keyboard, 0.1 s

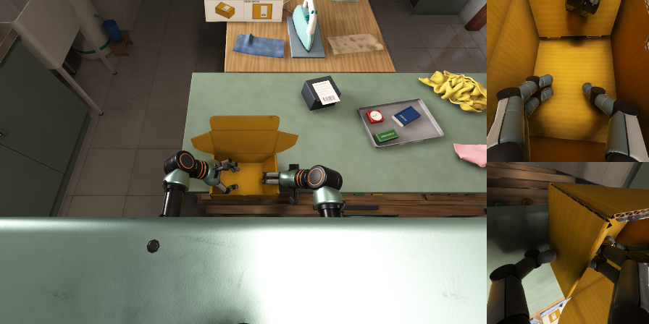R 104 744 272, -49 81 33, -87 -46 -19, 31, tips 0 -25 130, 12 25 131, -12 21 130. L -33 755 276, 65 75 11, 2 13 -99, 44, tips 0 31 145, 12 -30 146, -12 -30 146. Base. Head 0 66. Camera 1628, 0 91 41, 100 0 0

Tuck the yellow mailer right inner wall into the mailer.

R> d1 f1 k4 l1 x1 thumb 0 1 -1 L> z6
